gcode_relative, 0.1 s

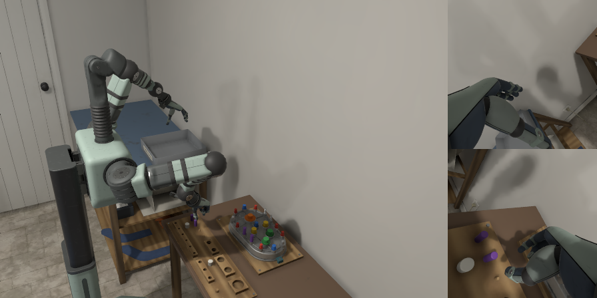R 405 -73 68, -1 0 -100, 94 34 -1, 19, tips 12 18 104, 12 61 105, 5 37 62, -9 34 55. L 462 333 346, 0 0 -100, -100 0 0, 81, tips 13 10 103, 18 -89 104, 3 -89 105, -11 -90 102. Base. Camera -140 -1276 1108, 42 78 -47, 89 -46 3

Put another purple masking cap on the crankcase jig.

T1 G91 G1 X-4.0 Y5.6 Z-5.8 A0.0 B0.0 C0.0 S18.8
T2 G91 G1 X0.0 Y0.3 Z-0.1
